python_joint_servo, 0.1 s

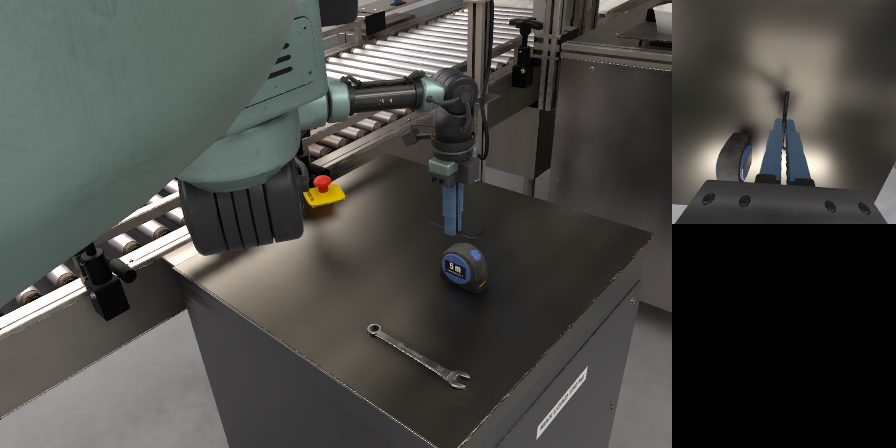R joints -56 84 95 84 -85 -84 62, 530 116 884, 0 0 -100, 100 -1 0, 5. Torso joints 574. Camera -175 -388 1420, 56 65 -51, 71 -70 -10
arm.servo_j([-0.975, 1.470, 1.667, 1.461, -1.475, -1.463, 1.085])
arm.gripper.move(0.005)
torso.move(0.574)

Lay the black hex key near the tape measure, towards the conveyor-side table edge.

arm.servo_j([-0.975, 1.474, 1.662, 1.461, -1.480, -1.471, 1.086])
arm.gripper.move(0.000)
